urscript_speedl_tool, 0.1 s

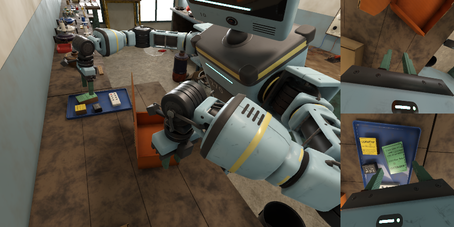R -377 500 762, -10 99 -9, -63 0 78, 79. L 33 413 294, -5 100 6, 83 1 56, 30. Base. Camera 574, 5 64 77, 100 -7 0

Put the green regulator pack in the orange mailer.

speedl(in_tool([0.000, 0.000, 0.000, 0.00, 0.00, 0.00]), a=5) # right
rq_move(72) # right
speedl(in_tool([0.000, 0.000, 0.000, 0.00, 0.00, 0.00]), a=5) # left
rq_move(186) # left
set_base([0.018, 0.000, 0.01])
